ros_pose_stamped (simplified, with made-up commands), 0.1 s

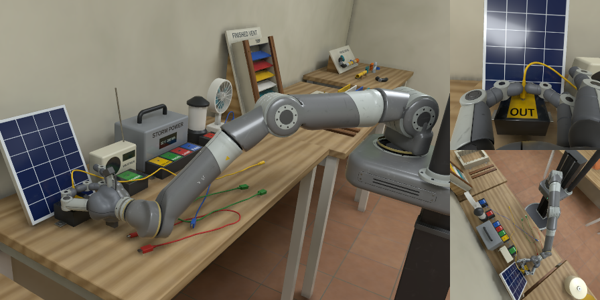R 765 552 77, 100 2 -4, 2 -100 -1, 2, tips 0 -16 156, 30 94 176, 0 10 160, -30 95 177. Base. Camera -93 1257 646, 46 -81 -37, -85 -52 9
pose: {position: {x: 0.7653, y: 0.5515, z: 0.0767}, orientation: {x: -0.721, y: -0.006, z: -0.693, w: 0.009}}
gripper: {position: 0.0025}
thumb: {thumb_x: 0.0000, thumb_y: -0.0160, thumb_z: 0.1564}
index: {index_x: 0.0303, index_y: 0.0942, index_z: 0.1759}
middle: {middle_x: 0.0000, middle_y: 0.0098, middle_z: 0.1598}
ring: {ring_x: -0.0303, ring_y: 0.0948, ring_z: 0.1766}
base: {forward: 0.0000, left: 0.0000, turn_left: 0.000}

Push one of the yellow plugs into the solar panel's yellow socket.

pose: {position: {x: 0.7654, y: 0.5513, z: 0.0662}, orientation: {x: -0.723, y: -0.007, z: -0.691, w: 0.008}}
gripper: {position: 0.0000}
thumb: {thumb_x: 0.0000, thumb_y: 0.0060, thumb_z: 0.1403}
index: {index_x: 0.0303, index_y: 0.0943, index_z: 0.1759}
middle: {middle_x: 0.0000, middle_y: -0.0244, middle_z: 0.1313}
base: {forward: -0.0002, left: 0.0000, turn_left: 0.000}
